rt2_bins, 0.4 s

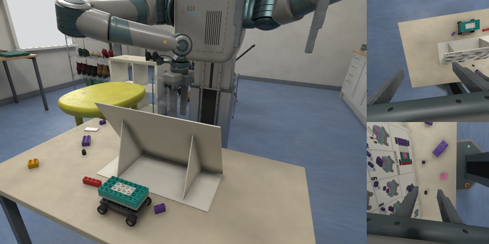R 341 -9 923, 0 0 -100, -97 23 0, 50. L 551 286 1215, 0 0 -100, 0 -100 0, 128. Base. Camera 1050 301 1249, -84 -34 -42, -39 92 3

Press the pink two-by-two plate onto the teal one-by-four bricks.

0 88 124 64 128 129 121 156 128 128 128 128 128 128 0 128 128 128
